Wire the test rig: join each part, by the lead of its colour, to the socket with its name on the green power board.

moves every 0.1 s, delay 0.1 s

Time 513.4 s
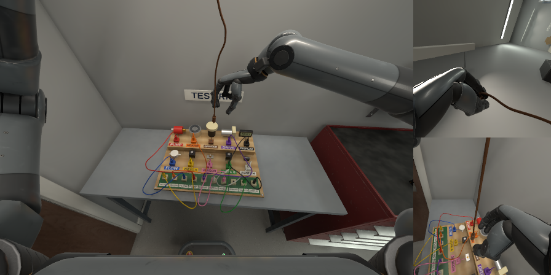C550 R513573345476594476428499569037t516520623i526573624m506574625r487540566e610541283 L501470348563543565439579507004t517464624i524446625m506443625r486457556e408540300 E500549

R502502502
R506506506
R509510509
R510511511
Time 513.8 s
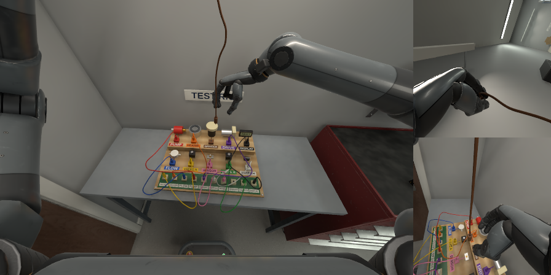C550 R514575347476594476428499569037t516520623i526573624m506574625r487540566e610542283 L501470348563543565439579507004t517464624i524446625m506443625r486457556e408540300 E500549

R510511510
R509510509
R506506505
hold
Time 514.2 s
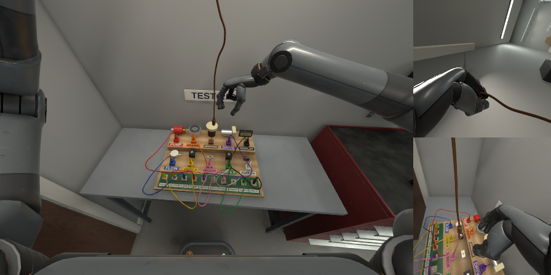C550 R518579351476594476428499569037t516520623i526573624m506574625r487540566e610544283 L501470348563543565439579507004t517464624i524446625m506443625r486457556e408540300 E500549

hold
hold
hold
hold
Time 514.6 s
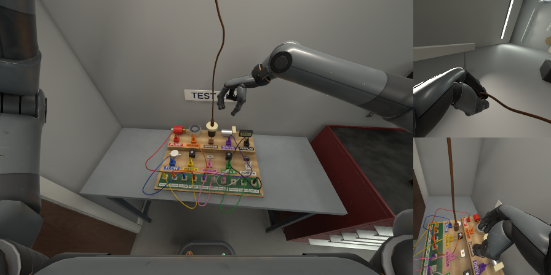C550 R518579351476594476428499569037t516520623i526573624m506574625r487540566e611544283 L501470348563543565439579507004t517464624i524446625m506443625r486457556e408540300 E500549

hold
hold
Lt502484494m500508496
R499500500
